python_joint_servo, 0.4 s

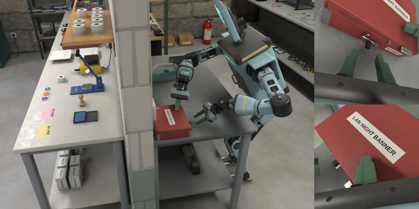R joints 107 -6 -84 65 64 -46 15, 596 222 86, 37 62 -69, 86 -50 1, 0. L joints 95 85 -88 131 35 -34 84, 488 316 55, 71 -29 -64, 1 -91 42, 37. Torso joints 370. Base. Camera 956 1685 1074, -13 -83 -53, -98 17 -2
right.servo_j([1.863, -0.108, -1.462, 1.141, 1.112, -0.810, 0.262])
right.gripper.move(0.000)
left.servo_j([1.665, 1.475, -1.537, 2.295, 0.614, -0.600, 1.467])
left.gripper.move(0.037)
torso.move(0.370)
base.move(0.000, 0.000, 0.000)

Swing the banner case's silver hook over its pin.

right.servo_j([1.856, -0.114, -1.469, 1.122, 1.121, -0.815, 0.251])
left.servo_j([1.642, 1.390, -1.534, 2.220, 0.574, -0.602, 1.494])
left.gripper.move(0.030)
